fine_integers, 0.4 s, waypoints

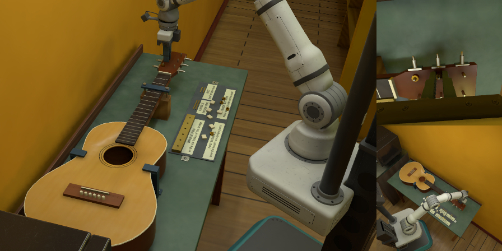R 680 10 117, 0 0 -100, 47 -88 0, 12. Base. Camera -342 1083 940, 51 -61 -61, -74 -67 5
68033,981,11690,30490,7553,-10,1152,0,0,0

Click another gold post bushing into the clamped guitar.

68023,982,12320,30488,7556,-7,2652,-6,0,0
